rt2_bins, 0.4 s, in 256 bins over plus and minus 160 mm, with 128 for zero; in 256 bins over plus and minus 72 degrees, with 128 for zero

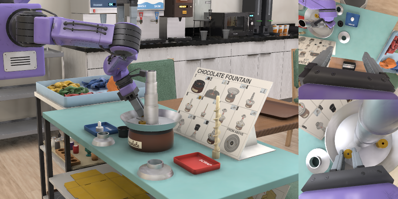R 496 -194 120, 39 -31 -87, -63 -78 0, 25. L 534 -11 462, 0 0 -100, 0 100 0, 94. Base. Camera -311 -1543 537, 51 83 -23, 85 -53 0

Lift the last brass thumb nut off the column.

0 128 128 129 128 128 128 214 128 128 128 128 128 128 0 128 128 128
